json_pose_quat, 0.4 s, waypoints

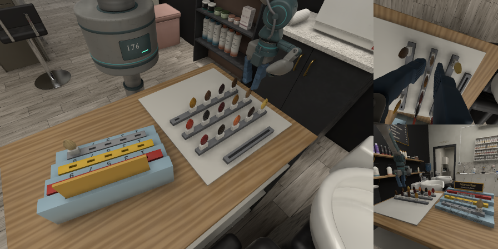R 645 237 113, 0 0 -100, 100 -2 0, 23. Base. Camera 954 -311 551, -52 40 -76, 59 80 2
{"arm": {"position": [0.645, 0.237, 0.113], "rotation": [0.000, 0.714, 0.700, -0.002], "gripper": 0.023}, "base": [0.000, 0.000, 0.000]}

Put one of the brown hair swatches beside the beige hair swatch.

{"arm": {"position": [0.639, 0.238, 0.034]}}
